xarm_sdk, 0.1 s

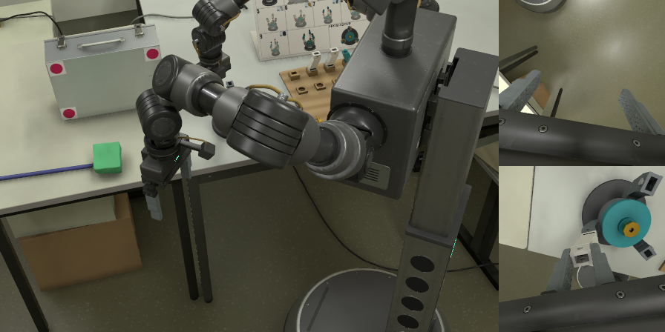R 610 -178 178, 0 -1 -100, -36 -93 1, 26. L 359 456 483, 0 0 -100, 0 100 0, 110. Base. Camera -198 1213 1494, 31 -63 -71, -91 -42 -3
right.set_servo_cartesian([610.2, -177.6, 177.8, 179.6, -0.3, -21.1])
right.set_gripper_position(198)
left.set_servo_cartesian([358.9, 455.6, 483.3, -180.0, 0.0, -180.0])
left.set_gripper_position(850)
base.move(0.0, 0.0, 0.0)

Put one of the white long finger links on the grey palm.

right.set_servo_cartesian([610.3, -177.5, 174.4, 179.7, -0.3, -21.1])
right.set_gripper_position(0)
left.set_servo_cartesian([358.9, 455.3, 483.4, -180.0, 0.0, -180.0])
